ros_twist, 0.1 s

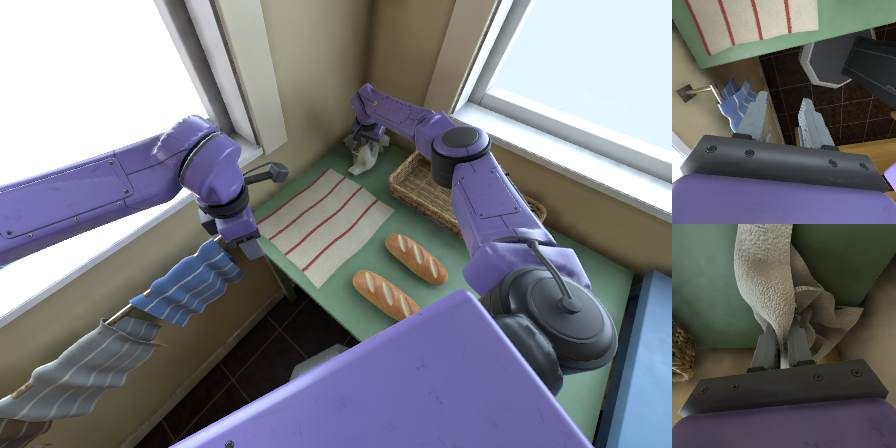R 696 -443 844, 21 -28 -94, 80 59 0, 15. L 386 14 1017, 0 0 -100, -100 0 0, 42. Base. Head -26 57. Camera 113 -30 1433, 49 -23 -84, -44 -90 0

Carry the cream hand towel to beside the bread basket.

right_twist: {linear: {x: 0.001, y: -0.002, z: -0.012}, angular: {x: 0.00, y: 0.00, z: 0.00}}
right_gripper: {position: 0.035}
left_twist: {linear: {x: 0.000, y: 0.000, z: 0.000}, angular: {x: 0.00, y: 0.00, z: 0.00}}
left_gripper: {position: 0.042}
cmd_vel: {linear: {x: 0.000, y: 0.000}, angular: {z: 0.00}}
head: {pan: 0.00, tilt: 0.00}
